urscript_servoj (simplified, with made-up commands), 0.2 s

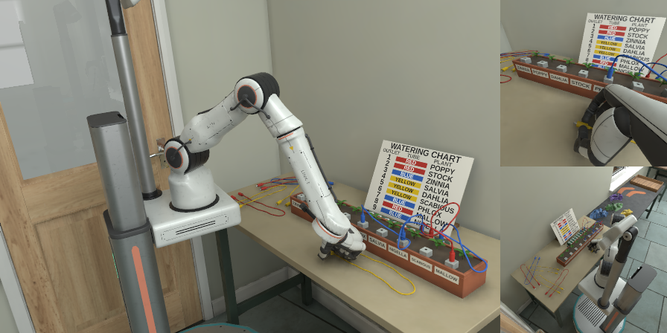R joints 59 50 106 -104 -65 89, 424 -261 799, -10 48 -87, 98 20 0, 0, tips 25 52 153, 26 80 154, 9 63 89, -14 59 80, -31 59 73. Torso joints 589. Base. Camera -261 -1296 1558, 36 87 -33, 90 -41 -10
servoj([1.0228, 0.8749, 1.8447, -1.8158, -1.1272, 1.5599])
rq_move(255)
set_thumb([0.025, 0.052, 0.153])
set_index([0.026, 0.080, 0.154])
set_middle([0.009, 0.063, 0.089])
set_ring([-0.014, 0.059, 0.080])
set_little([-0.031, 0.059, 0.073])
set_torso([0.589])
set_base([0.000, 0.000, 0.0000])

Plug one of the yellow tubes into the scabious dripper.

servoj([1.0224, 0.8448, 1.8579, -1.8219, -1.1380, 1.5807])
rq_move(254)
set_thumb([0.026, 0.062, 0.149])
set_index([0.028, 0.072, 0.150])
set_middle([0.009, 0.064, 0.089])
set_ring([-0.014, 0.061, 0.079])
set_little([-0.031, 0.059, 0.072])
set_base([0.000, 0.000, 0.0003])
